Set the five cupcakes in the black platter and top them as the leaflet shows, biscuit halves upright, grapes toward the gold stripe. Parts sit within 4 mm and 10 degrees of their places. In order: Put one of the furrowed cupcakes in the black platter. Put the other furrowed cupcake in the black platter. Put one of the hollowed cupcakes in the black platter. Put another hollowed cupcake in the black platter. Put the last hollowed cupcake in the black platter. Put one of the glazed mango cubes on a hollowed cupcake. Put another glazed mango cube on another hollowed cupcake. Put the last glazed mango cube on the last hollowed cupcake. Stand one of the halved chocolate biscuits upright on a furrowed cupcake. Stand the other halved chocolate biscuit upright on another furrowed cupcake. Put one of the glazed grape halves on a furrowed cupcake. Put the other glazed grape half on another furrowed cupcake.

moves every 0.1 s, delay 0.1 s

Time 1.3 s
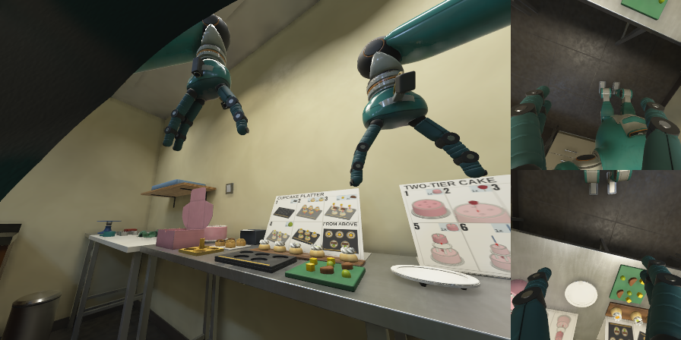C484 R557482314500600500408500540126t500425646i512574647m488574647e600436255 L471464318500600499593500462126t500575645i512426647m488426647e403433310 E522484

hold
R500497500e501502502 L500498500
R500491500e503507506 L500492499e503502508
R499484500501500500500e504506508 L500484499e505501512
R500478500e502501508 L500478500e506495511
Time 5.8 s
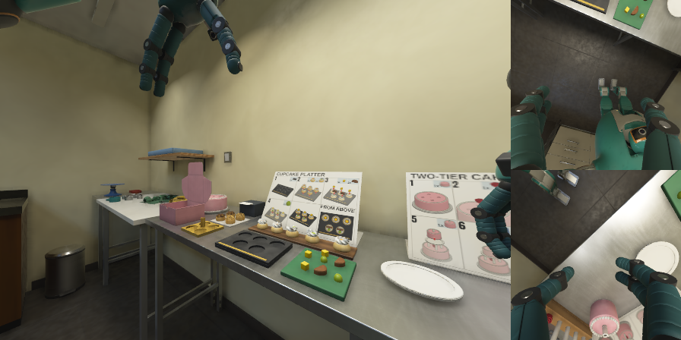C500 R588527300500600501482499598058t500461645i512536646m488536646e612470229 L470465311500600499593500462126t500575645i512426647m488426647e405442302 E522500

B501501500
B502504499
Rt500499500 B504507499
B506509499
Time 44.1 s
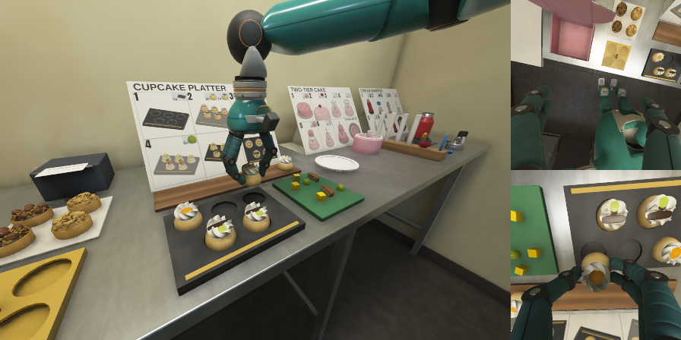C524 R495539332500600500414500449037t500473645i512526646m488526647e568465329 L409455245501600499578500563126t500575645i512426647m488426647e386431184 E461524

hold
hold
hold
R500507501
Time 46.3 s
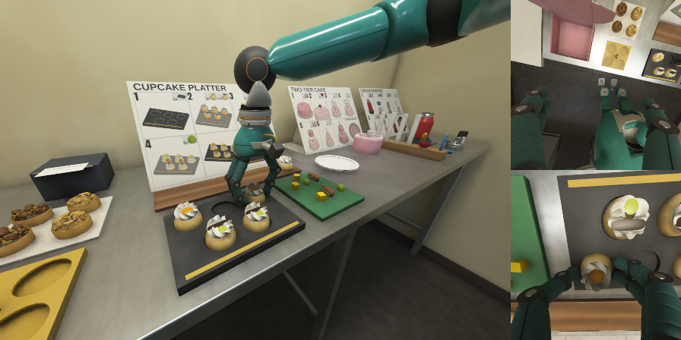C524 R496550332500600500414500449051t500465645i512533647m488534647e567470330 L409455245501600499578500563126t500575645i512426647m488426647e386431184 E461524

Ri500501500
hold
R500501500
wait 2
R500487500t500496500i500504500m500504500
R501474501500502500500m500505500
R503469508500511500500m500504500
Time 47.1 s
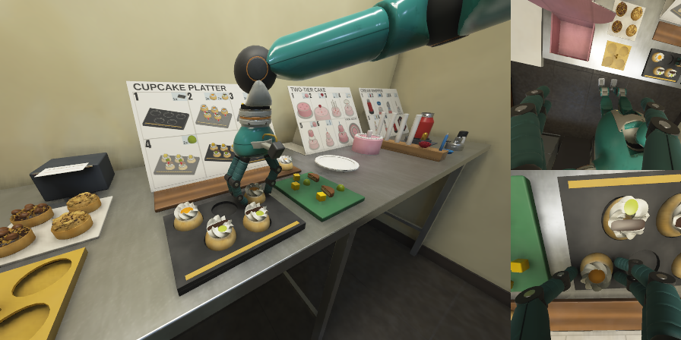C524 R496546332500600500414500449056t500463645i512536646m488536647e568468329 L409455245501600499578500563126t500575645i512426647m488426647e386431184 E461524

R507473515500521499500e507483498
R510481522500529499500
R512489525499534500500
R513495525499537500500
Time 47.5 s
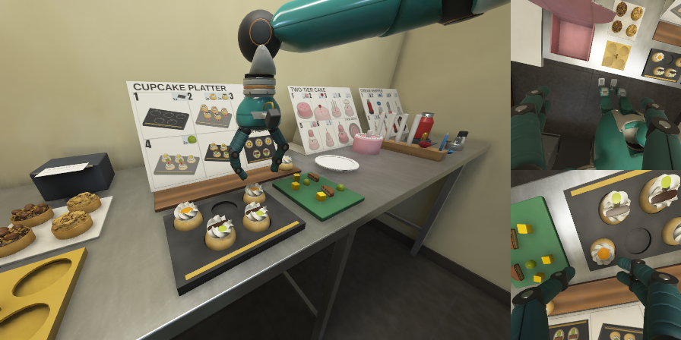C524 R499536339500600500402500481060t500461645i512538646m488538647e572463328 L409455245501600499578500563126t500575645i512426647m488426647e386431184 E461524

R512496524500537500500
R511497524501536500500
R511498523500536500500
R511499522500536500500e503497499
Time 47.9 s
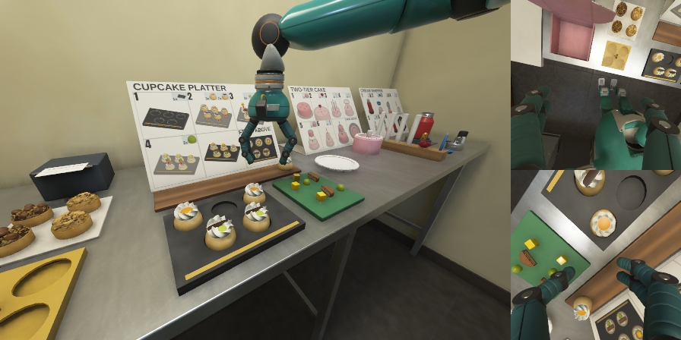C524 R504534350500600500406500535060t500461645i512538646m488538647e574463327 L409455245501600499578500563126t500575645i512426647m488426647e386431184 E461524

R511499522500536500500e502496499
R511500523500537500500
R511500522500537500500
R511501522500536500500
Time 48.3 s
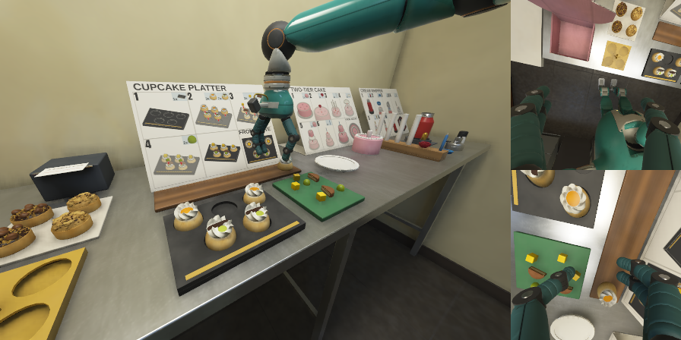C524 R509534359500600500439500579060t500461645i512538646m488538647e575462327 L409455245501600500578500563126t500575645i512426647m488426647e386432184 E461524

R511501523500536500500
R511502524500536499500
R512502524500536499500
R512503524500536500500e496500501
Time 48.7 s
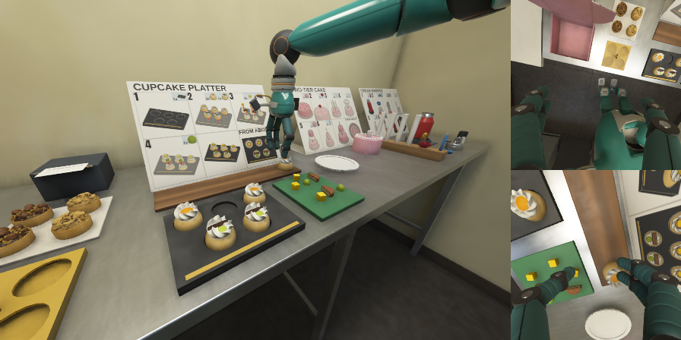C524 R515535369500600499489501599060t500461645i512538646m488538647e574463328 L409455245501600499578500563126t500575645i512426647m488426647e386432184 E461524

R512505525501536500500
R512507525501534500500
R511509522500529500500
R506505514500518500500
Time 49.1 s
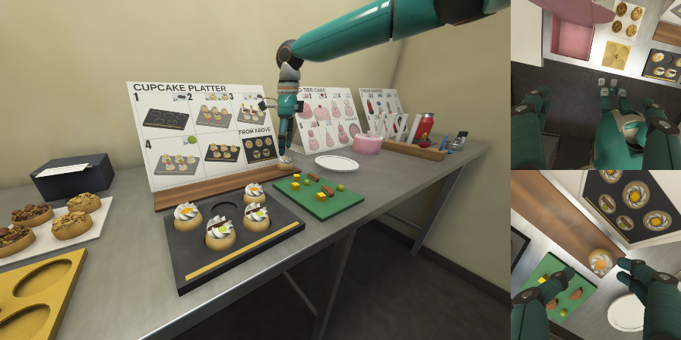C524 R521538381499600499544501590060t500461645i512538646m488538647e572465328 L409455245501600499578500563126t500575645i512426647m488426647e386432184 E461524

hold
hold
hold
hold
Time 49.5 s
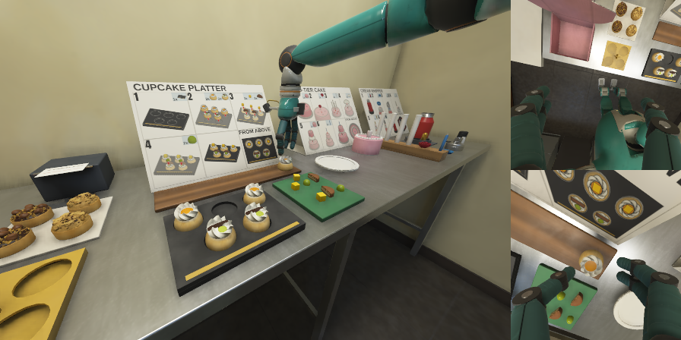C524 R521538382499600500549501587060t500461645i512538646m488538647e571466329 L409455245501600499578500563126t500575645i512426647m488426647e386432184 E461524

hold
R501502497500493500500t500502500i500499500m500498500
R501504494501486500500t500506500i500496500m500496500
R501506493501484500500t500502500i500499500m500499500
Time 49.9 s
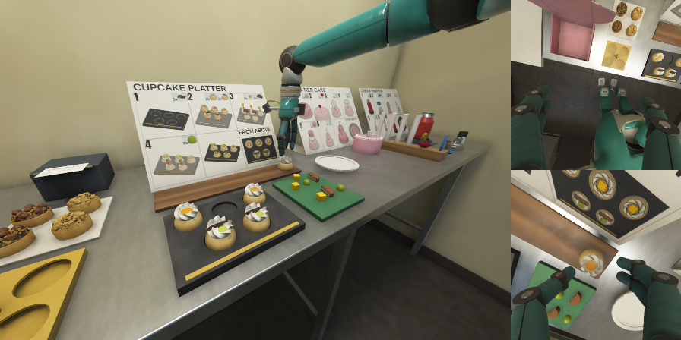C524 R521539381500600500540500592057t500463645i512537646m488537647e572466328 L409455245501600499578500563126t500575645i512426647m488426647e386432184 E461524

R501507494500485500500t500505499i500495499m500496499
R500512495500489500500t500499500i500499500m500499500
R500517496500494500500
R500519497m500501500
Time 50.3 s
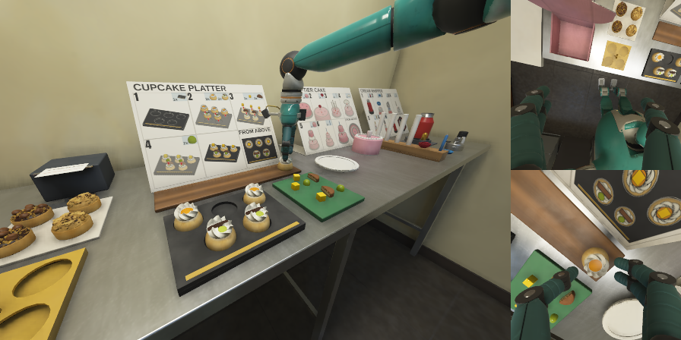C524 R521545378500600500524500597053t500464645i512535646m488535647e573468328 L409455245501600499578500563126t500575645i512426647m488426647e386432184 E461524

R500516499i500501500
R500513500t500499500
R500509500
R500505500
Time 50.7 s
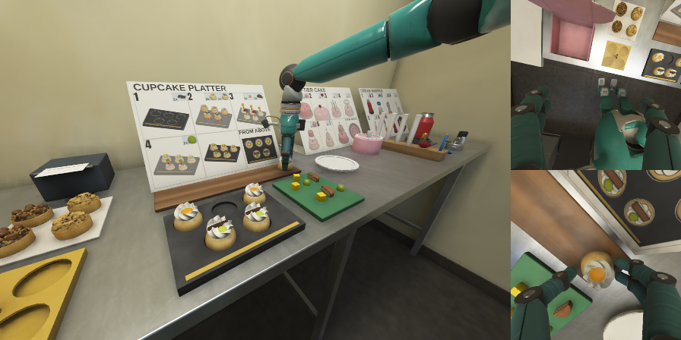C524 R521550378500600500524500597055t500464645i512535646m488535646e573470328 L409455245501600499578500563126t500575645i512426647m488426647e386432184 E461524

hold
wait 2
Rt500508500i500492500m500492500
Rt500512500i500488500m500488500
Rt500512500i500488500m500488500
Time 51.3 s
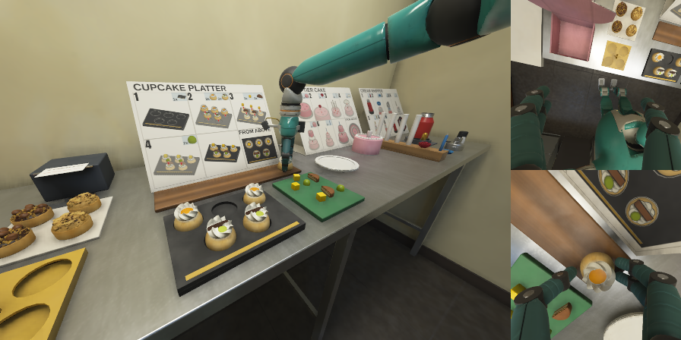C524 R521550378500600500524500597048t500467646i512532646m488532646e573471328 L409455245501600499578500563126t500575645i512426647m488426647e386432184 E461524

Rt500502500i500499500m500499500
Rt500505498i500498499m500498499
Ri500497499
Rt500508498i500494499m500494499
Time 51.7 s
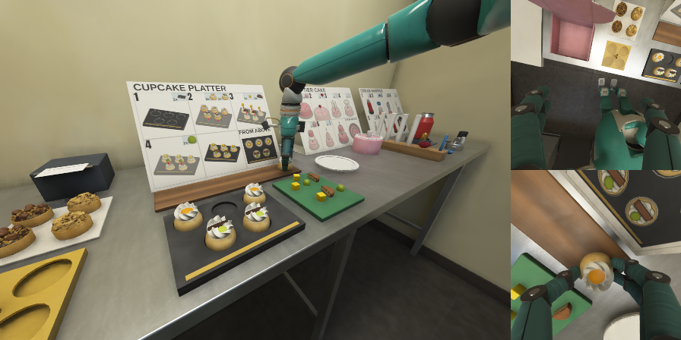C524 R521550378500600500524500597041t500471645i512529647m488529647e573471328 L409455245501600499578500563126t500575645i512426647m488426647e386432184 E461524

Rt500507499
Ri500494499
hold
hold
R499487499500499500500e501490500
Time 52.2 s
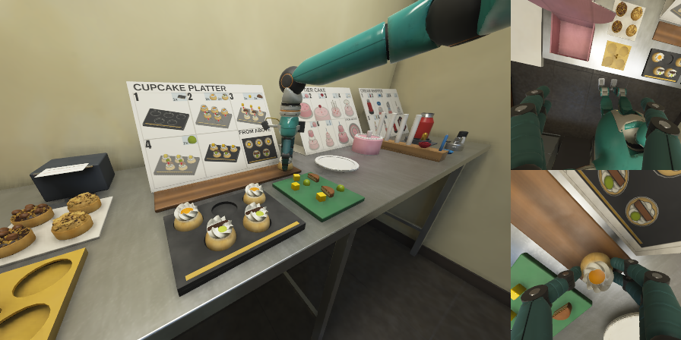C524 R521550378500600500524500597039t500472646i512528647m488528647e573471328 L409455245501600499578500563126t500575645i512426647m488426647e386432184 E461524

R497474496500498500500
R490467486500494500500
R482469474500489499500
R475474465500486499500
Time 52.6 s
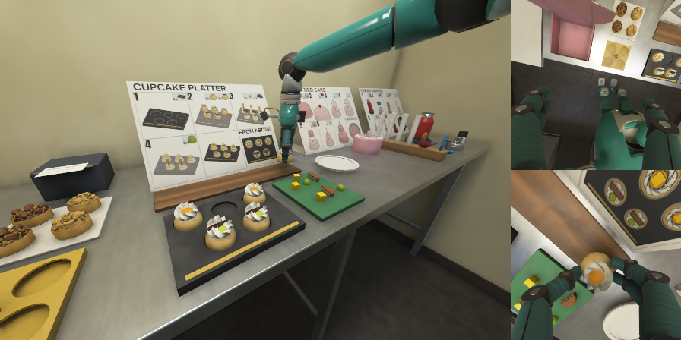C524 R518540374500600501517499598038t500472646i512528647m488527647e575464327 L409455245501600499578500563126t500575645i512426647m488426647e386431184 E461524

R471482461499484500500
R470488459499483500500t500506499i500494499m500495499
R470492458499483500500e490495502
R470495458500483500500
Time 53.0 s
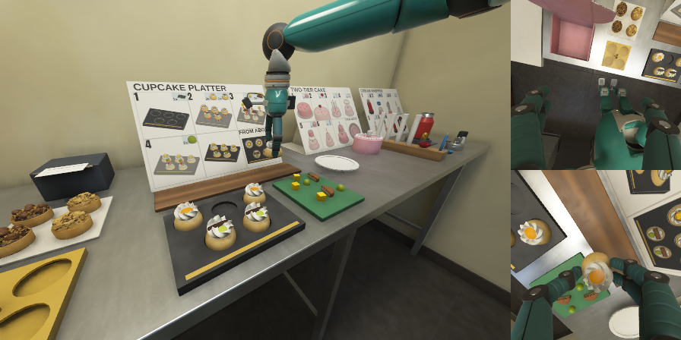C524 R506532357500600501493500600038t500473646i512527647m488527647e572461328 L409455245501600499578500563126t500575645i512426647m488426647e386431184 E461524

R470499457500483500500
R470503457499483500500
R470506458499483500500
R470510460499485500500
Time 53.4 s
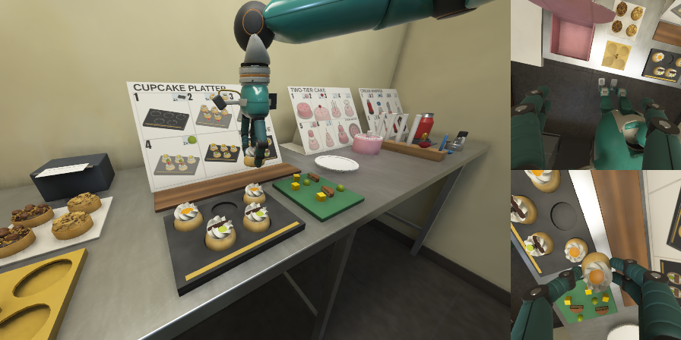C524 R492533339500600500468500595037t500473646i512527647m488526647e564463330 L409455245501600499578500563126t500575645i512426647m488426647e386432184 E461524

R472513462499486500500e472508504
R478515469500489500500e476507502
R485515478500492500500
R492509488
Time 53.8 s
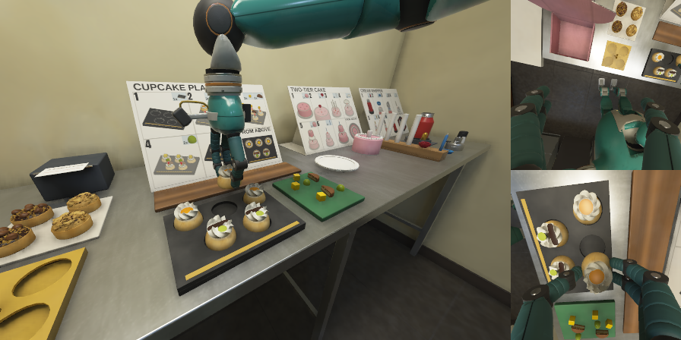C524 R481538325501600500451500587037t500473646i512527647m488526647e553467331 L409455245501600499578500563126t500575645i512426647m488426647e386431184 E461524

hold
R500500500500500501500
hold
hold
